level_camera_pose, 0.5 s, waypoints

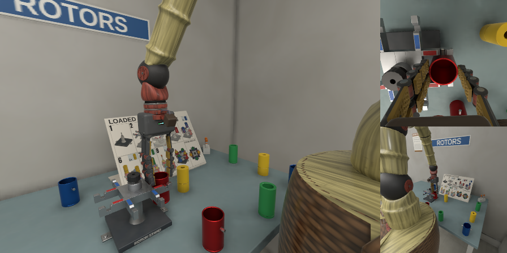R -94 222 470, 0 100 1, 79 -1 61, 51. Base. Camera 349, 0 18 98, 100 2 0
R477556368500600501579499561051 B500500500

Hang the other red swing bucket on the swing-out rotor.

R477556368500600500579499562063
